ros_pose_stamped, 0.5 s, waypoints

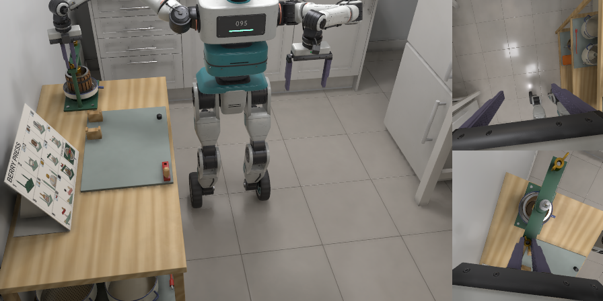R 55 -716 234, 1 0 -100, -20 98 0, 19. L 492 181 335, 0 0 -100, 0 -100 0, 128. Base. Camera 1965 -377 1354, -74 13 -66, 16 99 1
right_pose: {position: {x: 0.0552, y: -0.7157, z: 0.2337}, orientation: {x: -0.099, y: 0.995, z: -0.002, w: 0.003}}
right_gripper: {position: 0.0185}
left_pose: {position: {x: 0.4922, y: 0.1815, z: 0.3345}, orientation: {x: -1.000, y: 0.000, z: 0.000, w: 0.000}}
left_gripper: {position: 0.1280}
base: {forward: 0.0000, left: 0.0000, turn_left: 0.000}

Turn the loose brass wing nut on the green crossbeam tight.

right_pose: {position: {x: 0.0531, y: -0.7153, z: 0.2325}, orientation: {x: 0.328, y: 0.945, z: 0.000, w: 0.000}}
right_gripper: {position: 0.0545}
left_pose: {position: {x: 0.4919, y: 0.1812, z: 0.3346}, orientation: {x: -1.000, y: 0.000, z: -0.001, w: 0.000}}
base: {forward: -0.0002, left: 0.0000, turn_left: 0.000}
